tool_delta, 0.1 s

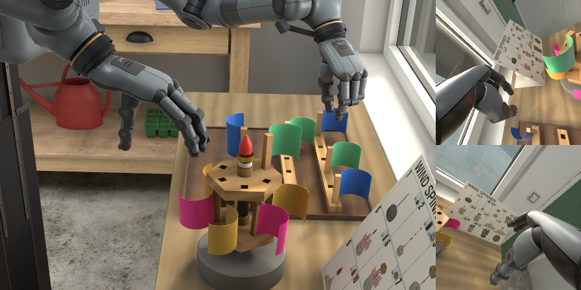R -70 433 832, 21 98 -7, 93 -22 -29, 96, tips 17 -13 122, 29 106 123, 6 107 125, -18 107 121. L 243 546 1194, 0 100 -6, -49 5 87, 11, tips 17 -27 123, 25 -65 125, 6 -44 75, -13 -40 66. Base. Camera 812, 1 47 88, 100 -2 0

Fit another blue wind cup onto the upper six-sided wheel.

R500500500t500500500i500500500m500500500r500500500 L466511535500501508501t500500500i500500500m500500500r500500500 B500500500
